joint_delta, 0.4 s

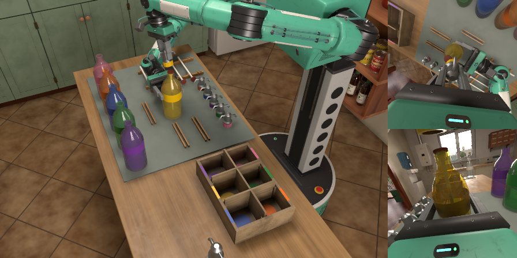R joints 57 42 -81 82 -10 54 -111, 603 -80 119, -6 100 1, 100 6 1, 79. L joints 109 -8 -106 62 -67 96 83, 601 -112 276, -6 23 -97, 27 -93 -24, 27. Torso joints 700. Base. Camera 979 984 1055, -28 -64 -71, -91 42 -2

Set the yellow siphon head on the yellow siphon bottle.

R499501500501500501500490 L489525490532489482505474 B500500500
